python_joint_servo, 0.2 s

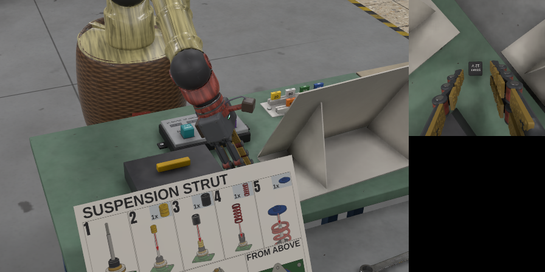R joints -2 49 12 51 28 58 106, 876 144 905, 20 41 -89, 89 -45 -1, 44. Torso joints 120. Camera 1930 -205 1745, -81 19 -55, 23 97 0
arm.servo_j([-0.038, 0.852, 0.209, 0.884, 0.492, 1.012, 1.847])
arm.gripper.move(0.044)
torso.move(0.120)

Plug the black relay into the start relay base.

arm.servo_j([-0.046, 0.861, 0.209, 0.879, 0.489, 1.002, 1.862])
